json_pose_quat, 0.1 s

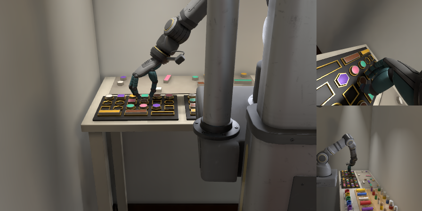R 308 340 39, 0 0 -100, -25 97 0, 26, tips 13 20 104, 18 58 105, 4 59 105. Base. Camera -618 224 430, 91 7 -42, 7 -100 -2
{"arm": {"position": [0.308, 0.340, 0.039], "rotation": [0.001, 0.124, -0.992, 0.001], "gripper": 0.026, "thumb": [0.013, 0.020, 0.104], "index": [0.018, 0.058, 0.105], "middle": [0.004, 0.059, 0.105]}, "base": [0.000, 0.000, 0.000]}

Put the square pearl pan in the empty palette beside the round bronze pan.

{"arm": {"position": [0.342, 0.330, 0.056], "rotation": [0.001, 0.088, -0.996, 0.001], "gripper": 0.032, "thumb": [0.013, 0.017, 0.104], "index": [0.017, 0.062, 0.105], "middle": [0.004, 0.062, 0.105]}}
